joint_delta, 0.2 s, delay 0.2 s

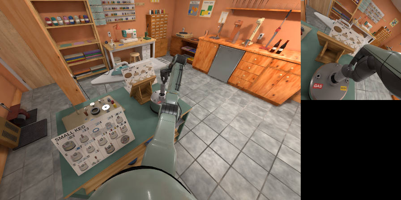R joints 27 63 58 22 -89 -30, 820 -278 323, 4 1 -100, 99 16 4, 3, tips 20 41 148, 21 71 150, 8 54 75, -14 51 67. Torso joints 635. Base. Head -12 44. Camera 110 -18 819, 70 -14 -69, -20 -98 0

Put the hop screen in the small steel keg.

R501489500499513493497t500507498i501494498m500500500r500500500
